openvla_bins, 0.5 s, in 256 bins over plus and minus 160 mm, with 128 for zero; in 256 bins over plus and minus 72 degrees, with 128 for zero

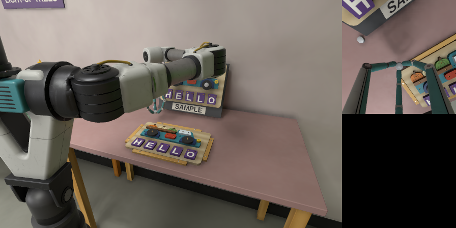R -84 -17 1073, 1 88 47, 11 47 -88, 19, tips 0 -15 199, 14 8 199, -14 8 199. Base. Camera 546, -1 -88 -47

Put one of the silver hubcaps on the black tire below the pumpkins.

126 165 46 128 129 129 6 128 128 128 128 128 128 128 128 128 128 128 128
